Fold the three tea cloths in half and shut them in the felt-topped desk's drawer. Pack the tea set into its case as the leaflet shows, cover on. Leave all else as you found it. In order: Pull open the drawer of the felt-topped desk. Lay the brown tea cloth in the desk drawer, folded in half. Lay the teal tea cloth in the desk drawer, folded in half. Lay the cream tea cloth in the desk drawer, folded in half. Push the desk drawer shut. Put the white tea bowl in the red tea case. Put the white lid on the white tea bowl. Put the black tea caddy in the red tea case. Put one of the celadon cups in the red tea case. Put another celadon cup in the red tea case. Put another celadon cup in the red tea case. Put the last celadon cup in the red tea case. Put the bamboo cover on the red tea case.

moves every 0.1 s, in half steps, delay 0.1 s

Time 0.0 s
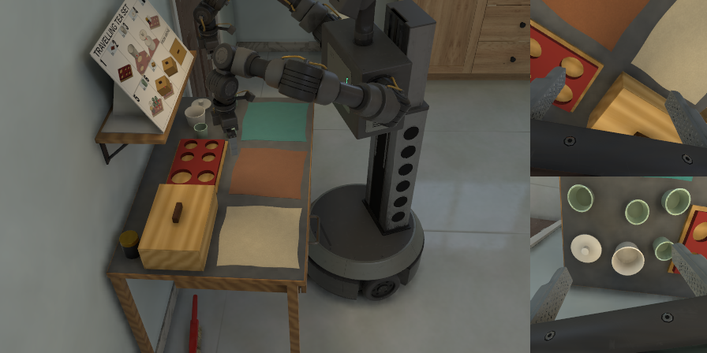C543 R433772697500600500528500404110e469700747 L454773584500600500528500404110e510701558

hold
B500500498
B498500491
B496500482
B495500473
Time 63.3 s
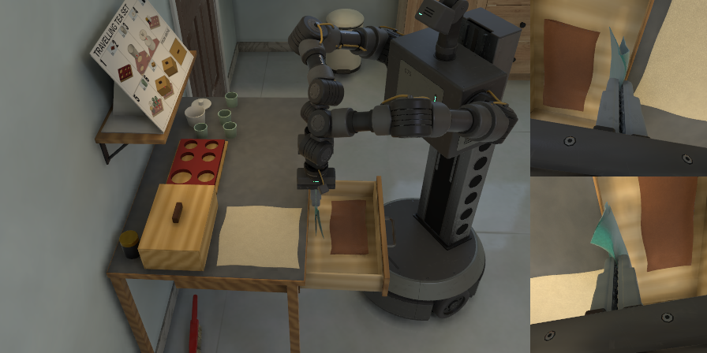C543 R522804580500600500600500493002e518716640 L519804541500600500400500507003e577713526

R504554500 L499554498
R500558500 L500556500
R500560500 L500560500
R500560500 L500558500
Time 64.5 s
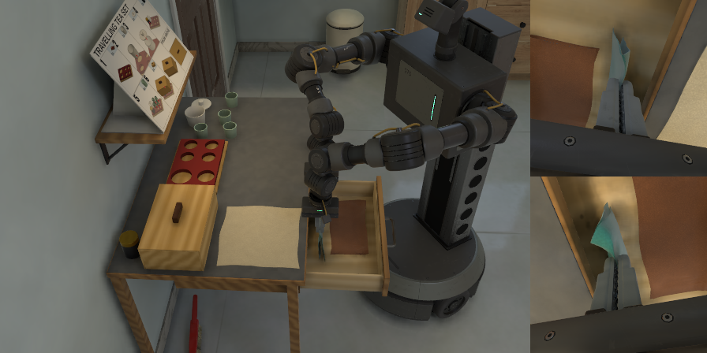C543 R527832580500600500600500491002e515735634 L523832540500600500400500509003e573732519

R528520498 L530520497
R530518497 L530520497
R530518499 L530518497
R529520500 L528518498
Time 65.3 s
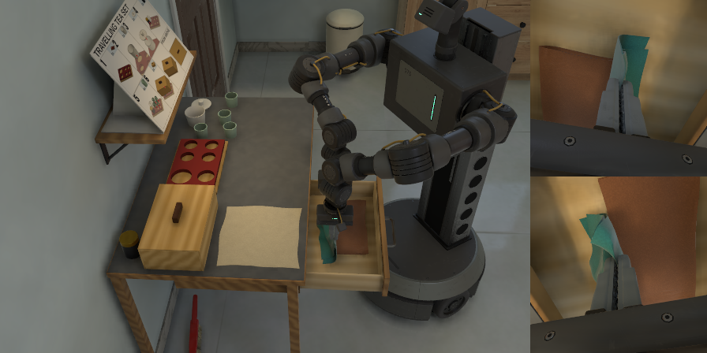C543 R539841579500600500600500491002e518743628 L535841539500600500400500509003e578737511

R526524499 L526524499
R526524499 L526524499
R526522499 L525522497
R525522497500502500500 L527522496
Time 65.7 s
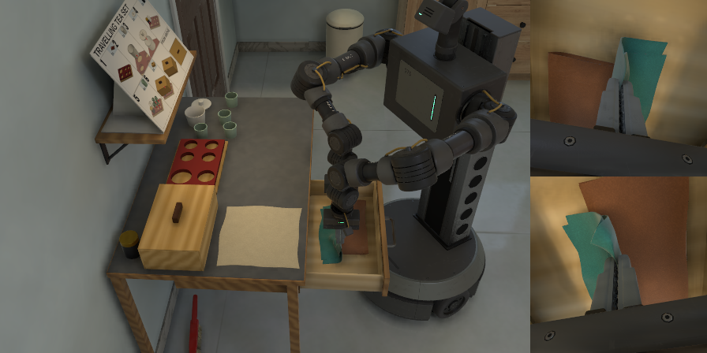C543 R543845578500600500600500491002e519746626 L539845539500600500400500509003e580739509

R526522499 L528524498
R528524498 L528524498
R526522499 L525522497
R525522497 L525522497e514528482
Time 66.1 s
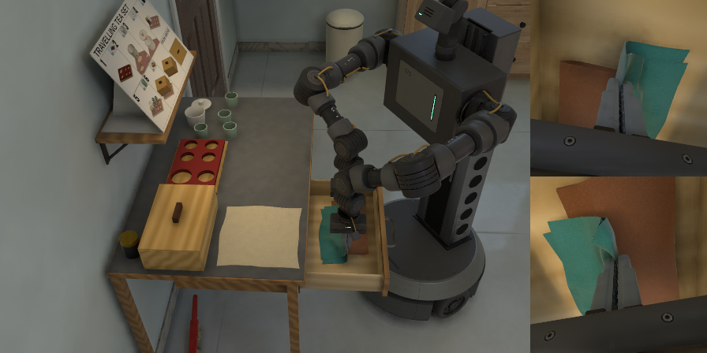C543 R548850578500600500600500491002e521750624 L545849538500600500400500509003e582742506

R526522499 L526522499e514530482
R526524499 L526522499
R523520498 L523520498
R521518499 L519518498
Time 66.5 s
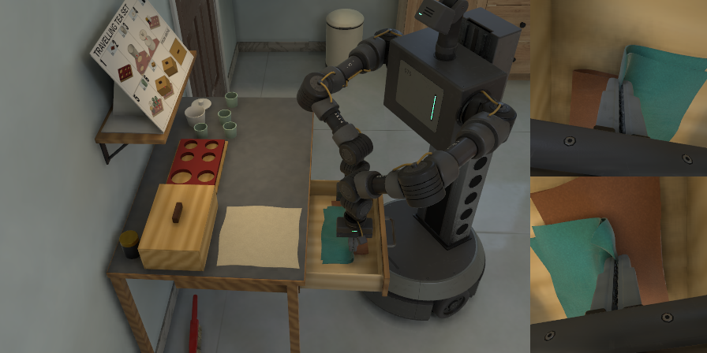C543 R553854577500600500600500491002e523754621 L550854538500600500400500509003e584747503

R515512499 L515512499
R509508500 L511508499
R504504500
L502502499
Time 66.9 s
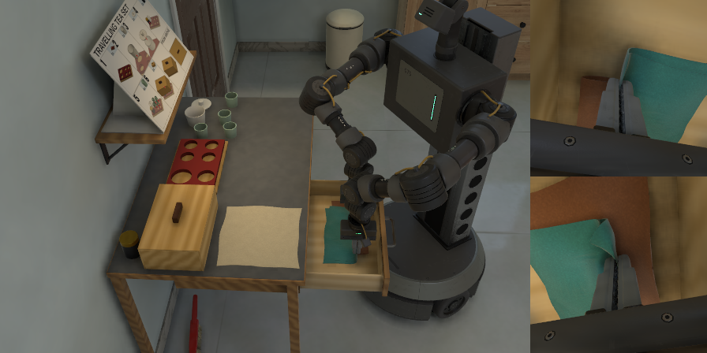C543 R556856577500600500600500491002e525757619 L553856538500600500400500509003e585749502

hold
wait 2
R500500500500500500524 L500500500500500500524
hold
hold
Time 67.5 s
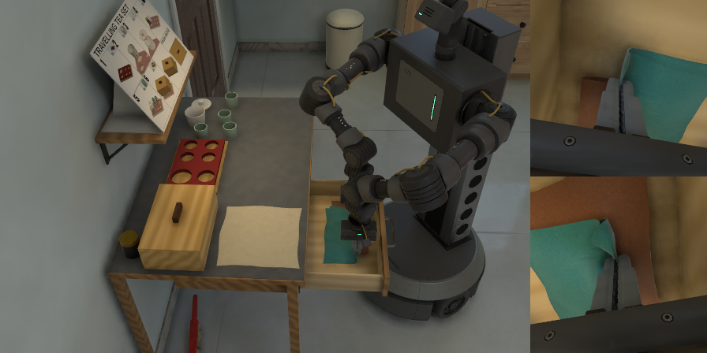C543 R556856577500600500600500491003e525757619 L553857537500600500400500509003e585749502

hold
hold
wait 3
R501500506 L501498502
R503500512 L503496501
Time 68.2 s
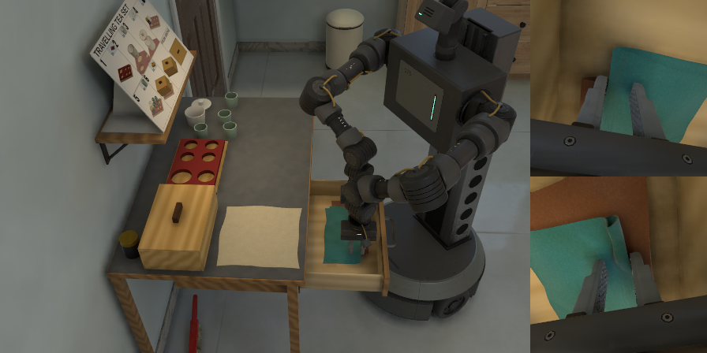C543 R556857577500600500600500491026e525757619 L553857537500600500400500509027e585749502

R507500519 L505494502
R509500522499500498500e492496506 L507492501
R513500523 L509492500
R515500517 L508490498
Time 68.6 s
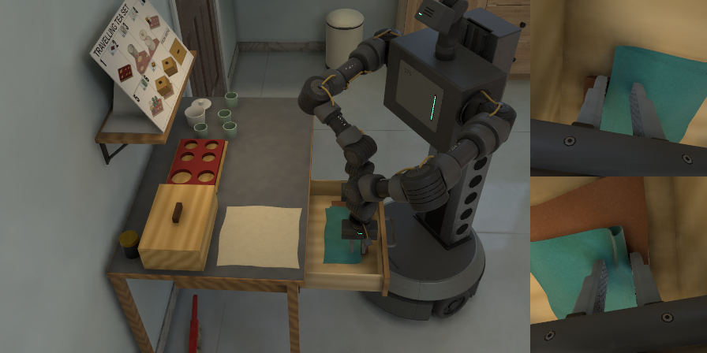C543 R557857580500600500600500491026e524757621 L553856538500600500400500509027e586749501

R520498510500498500500 L506488499
R521496507 L506486499
R520486504 L504480500
R512472501 L504474500
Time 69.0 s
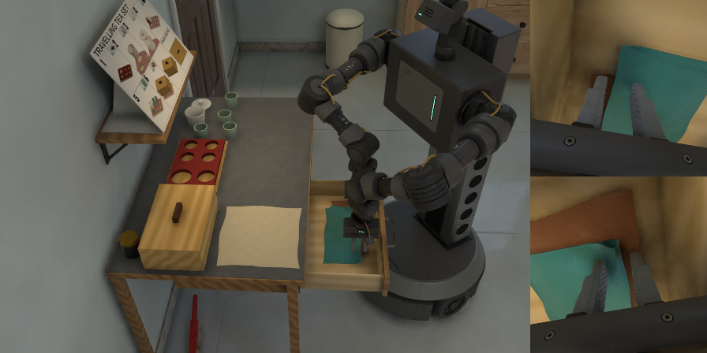C543 R561856583500600500600500491026e524756621 L555853537500600500400500509027e587747500

R505458497 L501468502
R501450497 L501466502
R499456498 L500470500
R499466498 L500478500
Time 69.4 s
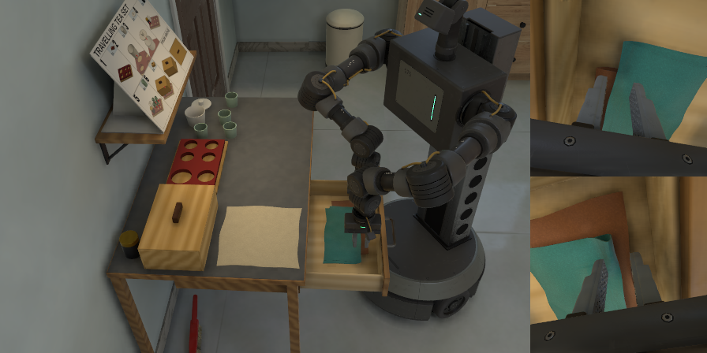C543 R562849583500600500600500492026e524751620 L555847538500600500400500509027e588743500

R500482500 L500488500
hold
hold
hold
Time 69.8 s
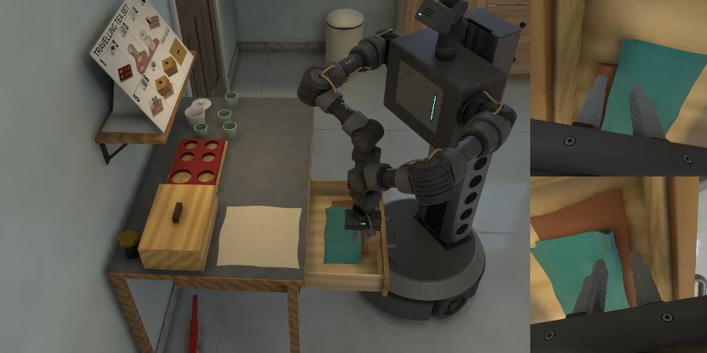C543 R562845583500600500600500491026e524748621 L555845537500600500400500509027e589741499

R496490500500500500524 L499490503498500501524
R489478501 L497478504498498501500
R481460502500496500500e491462513 L493458508500496500500e500462509
R472446507500494500500e488448521 L491444513499494498500e497454512
R460432508500492500500 L483432519499492498500e495446518
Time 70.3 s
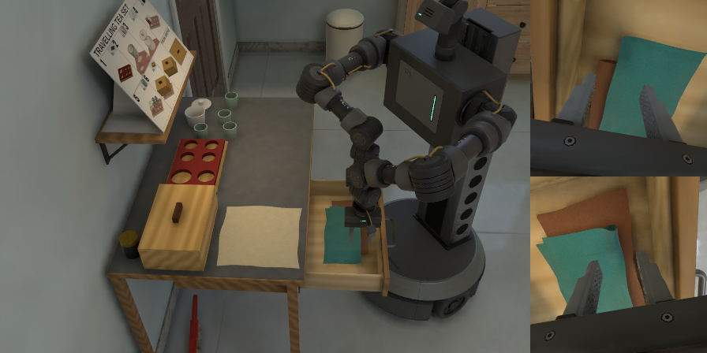C543 R560839583500600500600500493050e522742623 L554839538500600500400500507051e589735501

R449426514500490500500 L477426526500490500500
R438430519500486500500 L466430532500486500500
R430434525500484500500 L459436535500482500500
R425442529500482500500 L453442540499480498500
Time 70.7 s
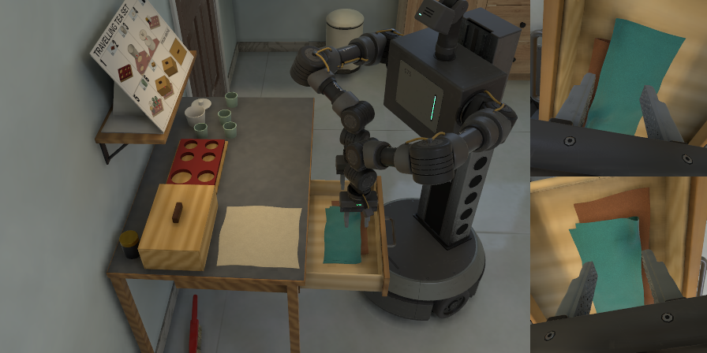C543 R549825586500600500600500501050e516730634 L549825544500600500400500499051e586726506

R422446531502480499500 L451446541499480498500
R422446531503478501500 L449446542500480500500
R422446531501480502500 L450448539501480502500
R429452528500482500500 L456452537500482500500
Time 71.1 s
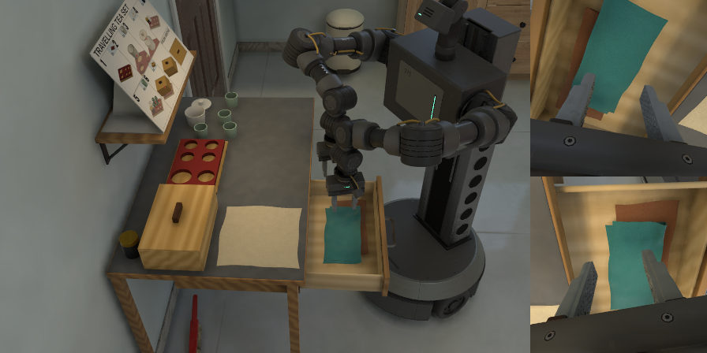C543 R536816591500600500599500513050e513724643 L541816551500600499401500487051e582721513

R441460524500484500500 L463458533500486500500
R455470517500488500500 L470470525500490500500
R472480511e502480517 L481482516500492500500
R487490504501498502500 L492490506
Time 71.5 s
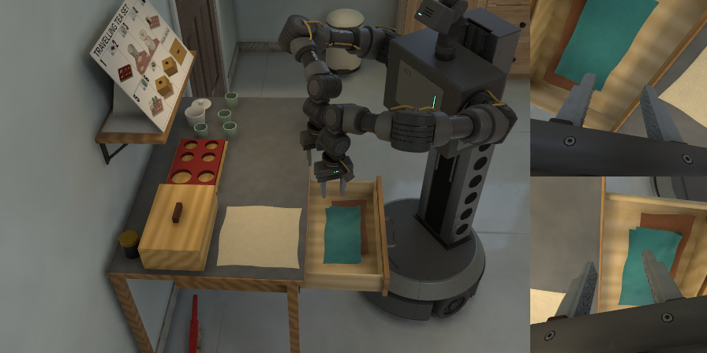C543 R523807596500600500597500525050e511718654 L533807558500600499403500476051e578717522

L498496501
hold
hold
hold
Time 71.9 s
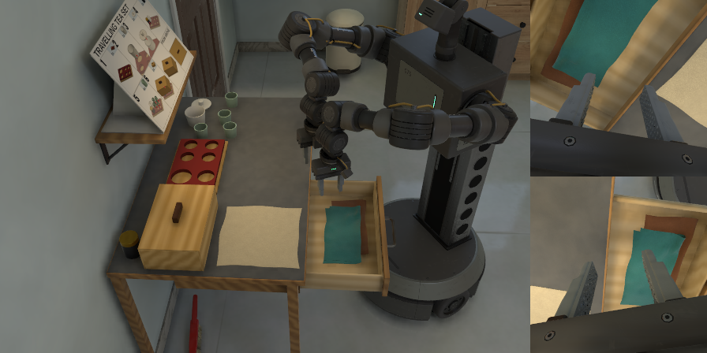C543 R522806596500600500597500525050e511717654 L532806558500600499403500475051e577717522

B500500503
B500500509
B500500518
B500500527
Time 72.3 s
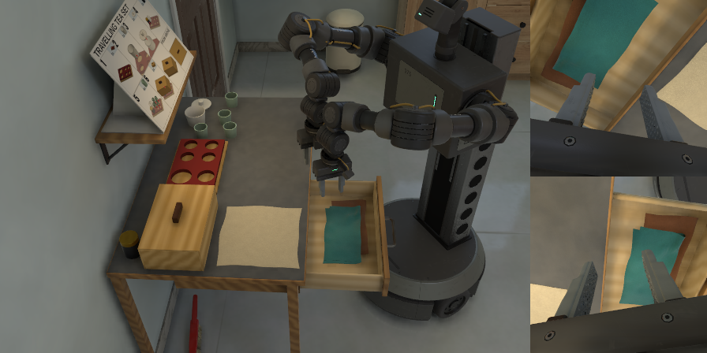C543 R522806595500600500596500527050e511717652 L533806557500600499404500473051e579717522

B500500537
B500500545
R501498497 L502500499 B500500553
R501498497500498500500 B500500560
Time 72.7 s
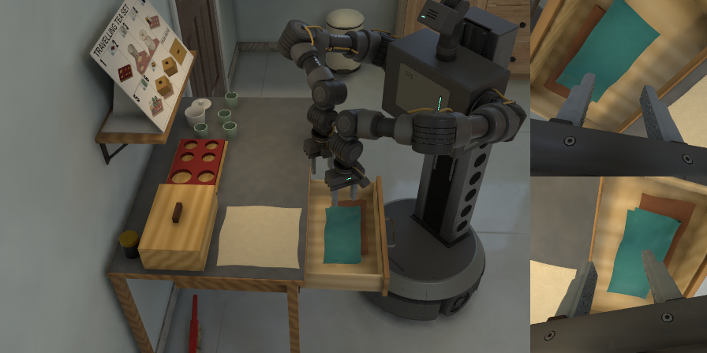C543 R528806582500600500593500537050e510717639 L543806545501600499407500462051e590717516

L503500496 B500500566
R502500499 B500500572
B500500576
B500500579
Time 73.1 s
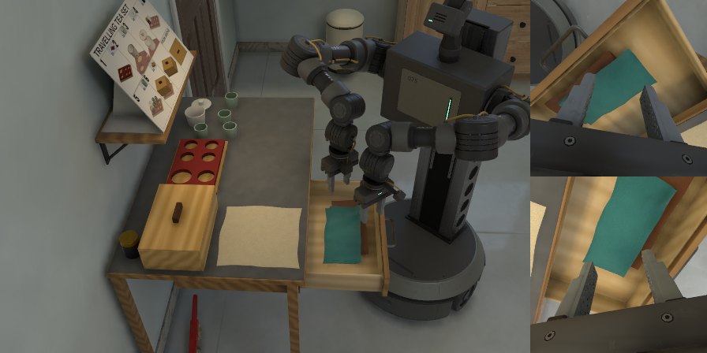C543 R541806561500600500583500556050e512717615 L563806528501600500417500445051e615717509

L501498502 B500500582
B500500583
B500500584
B500500583
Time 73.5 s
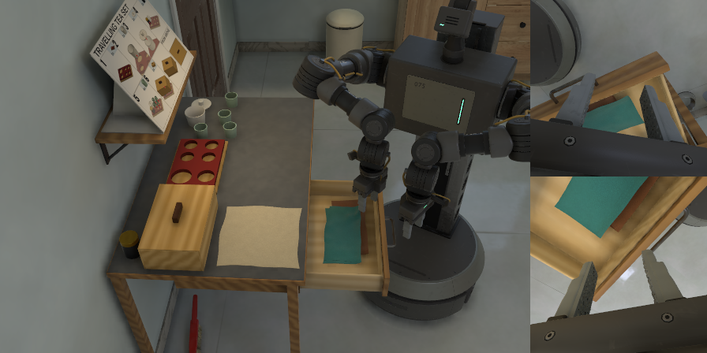C543 R562806540500600500567500574050e520717586 L592806513501600500433500426051e645717508

B500500581
B500500578
B500500573
B500500569
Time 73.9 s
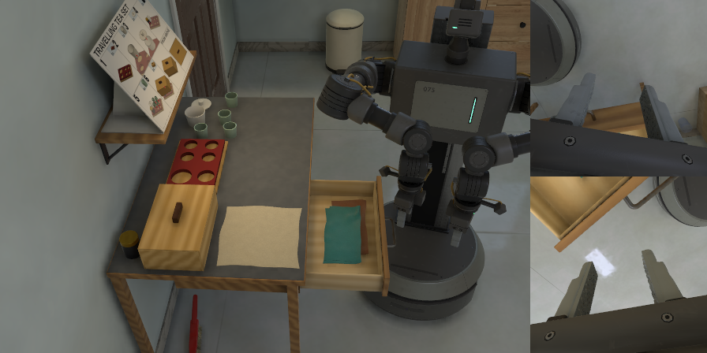C543 R587806525500600500548500588050e536717559 L622806506501600500452500412051e676717513

B500500562
B500500555
L498500501 B500500547
R498500501 B500500539
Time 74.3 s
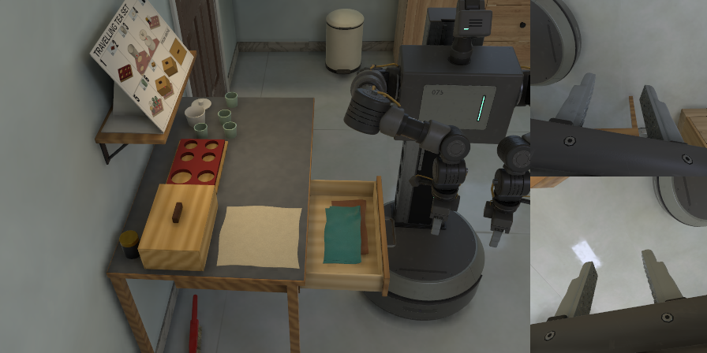C543 R608806518500600500531500595050e552717542 L645806506501600500468500405051e698717523

B500500530
R496500502 B500500521
L497500499 B500500512
L496500500 B502500504
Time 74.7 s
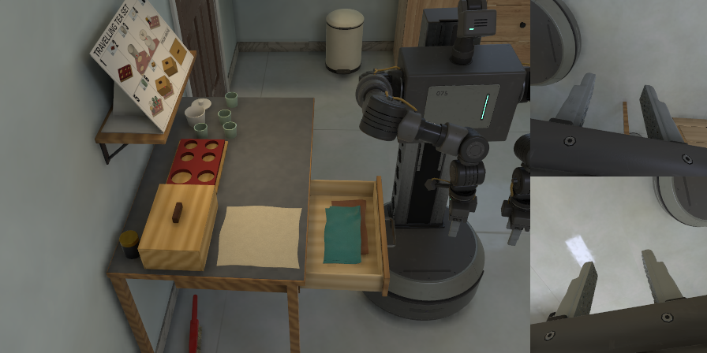C543 R617806516500600500523500597050e561717534 L656806507501600500476500403051e709717529

B510500500
B522500499
R500502496502502499500 B534500500
B544500500
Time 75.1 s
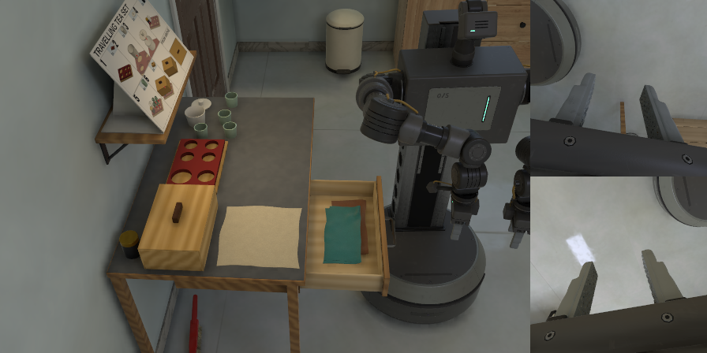C543 R617805511500600499523501597050e562717529 L656806501501600500476500403051e709717525

B554500499
B561500499
B565500500
B565500500
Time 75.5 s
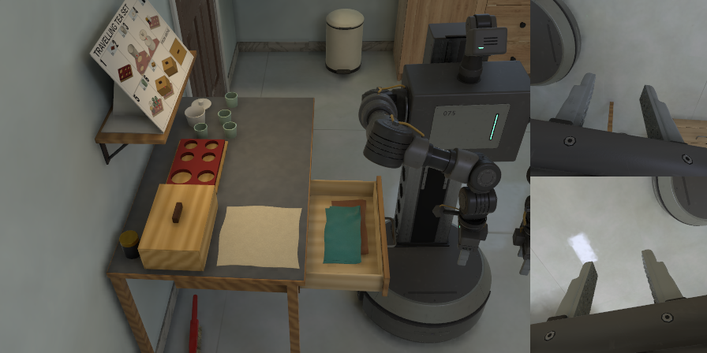C543 R616806483500600500524500597050e561717500 L655806474501600500476500403051e708717497

R500500500 B565500500
B563500500
B559500500
B551500500
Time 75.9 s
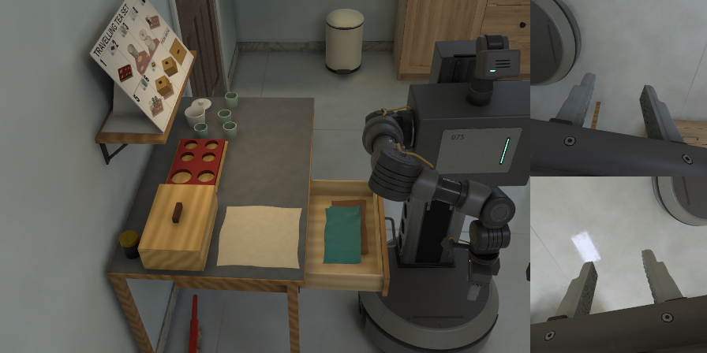C543 R616806456500600500524500597050e560717474 L654806447501600500476500403051e707717470

B542500500
B530500500
B518500500
B507500499
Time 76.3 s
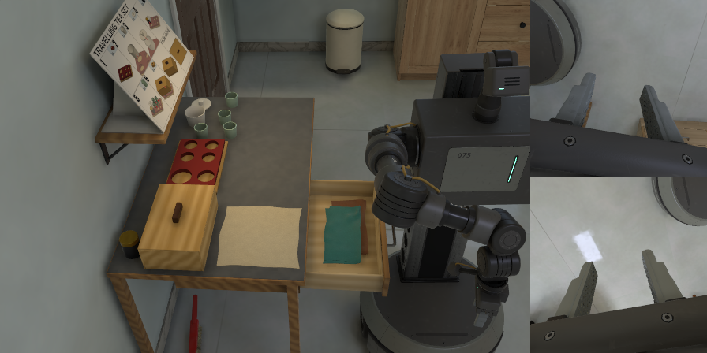C543 R615806443500600501524499597050e560717462 L654807433501600500476501403051e707717458

L500496504 B501500495
B500500489
B501500481
B501500473
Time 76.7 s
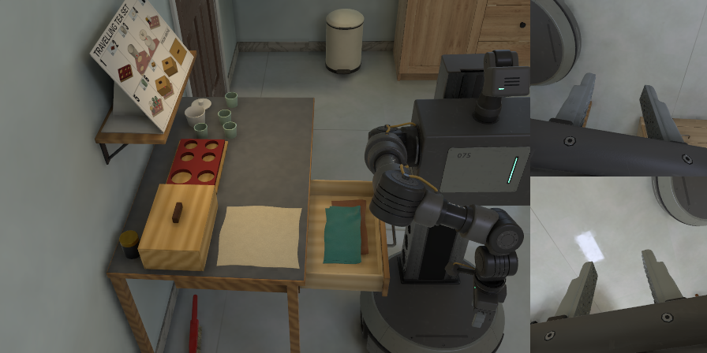C543 R613806443500600500526500597050e558717461 L651806433501600500474500403051e705717455

R497502499 B501500465
R496500502 B501500458
L496498502 B502500453
B502500447
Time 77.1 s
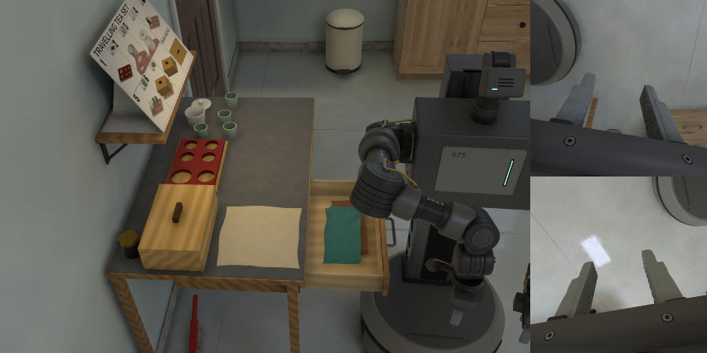C543 R600806445500600500536500593050e548717468 L637806431501600500464500407051e695717448

B503500441
B503500435
B503500431
B503500425
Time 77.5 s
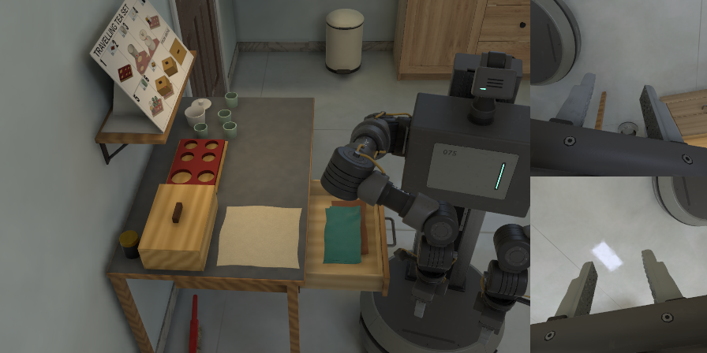C543 R579806452500600500552500585050e533717483 L613806431501600500448500415051e674717438

B503500422
R498500501 L498500501 B503500419
B503500418
B504500417
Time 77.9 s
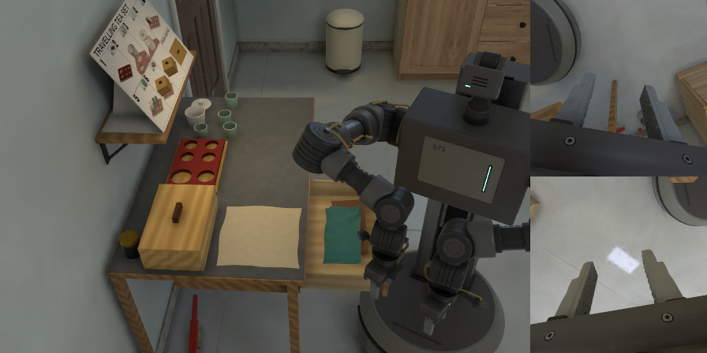C543 R552806469500600500573500569050e515717514 L579806440501600500427500431051e636717431

R501498502 B504500414
B504500412
B504500413
B504500416
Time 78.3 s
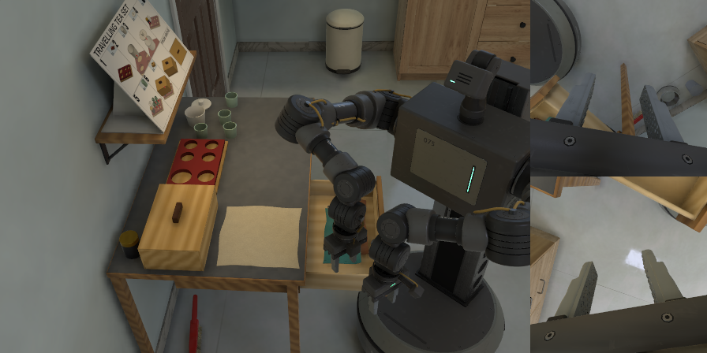C543 R531806492500600500588500548050e506717544 L550806457501600499413500451051e603717433

B503500415
B503500418
B504500422
B504500426
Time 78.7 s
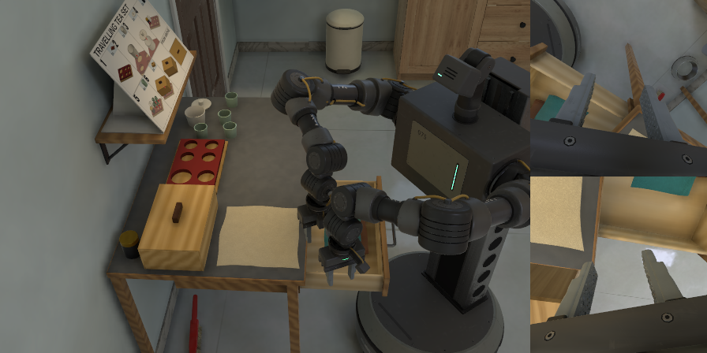C543 R517806517500600500597500526050e505717575 L527806479501600499403500474051e573717443

B503500429
B503500434
B503500440
B502500445
